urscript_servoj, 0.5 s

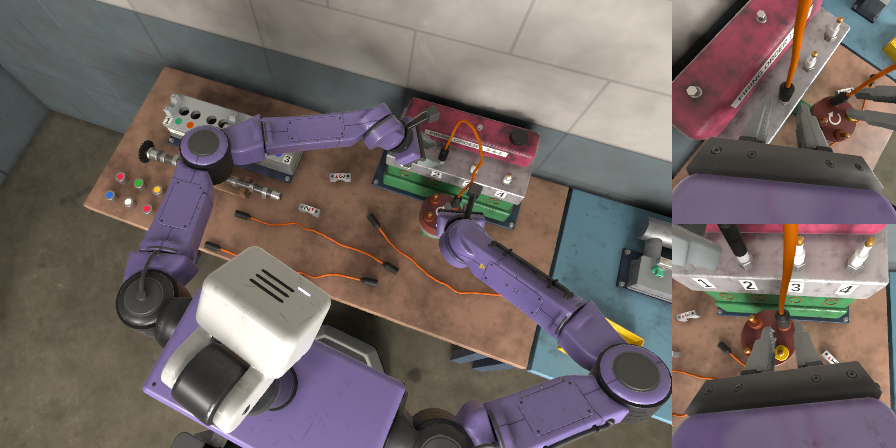R joints 98 52 62 119 26 59 54, 548 -151 198, 62 15 -77, 30 -95 6, 29. L joints 86 21 85 76 74 50 -16, 638 -45 240, 36 -52 -77, -85 -53 -4, 37. Torso joints 832. Base. Camera 102 -110 1206, 28 19 -94, 43 -90 -5
servoj([1.7178, 0.8994, 1.0815, 2.0760, 0.4620, 1.0380, 0.9448]) # right
rq_move(176) # right
servoj([1.4957, 0.3649, 1.4867, 1.3320, 1.2880, 0.8775, -0.2841]) # left
rq_move(154) # left
set_torso([0.832])
set_base([0.000, 0.000, 0.0000])

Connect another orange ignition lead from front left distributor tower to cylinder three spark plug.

servoj([1.9196, 0.8424, 1.0185, 2.1732, 0.8105, 1.2950, 0.4835]) # right
servoj([1.7245, 0.5300, 1.3206, 1.5945, 1.2672, 1.2161, -0.4789]) # left
set_base([0.000, 0.000, 0.0002])
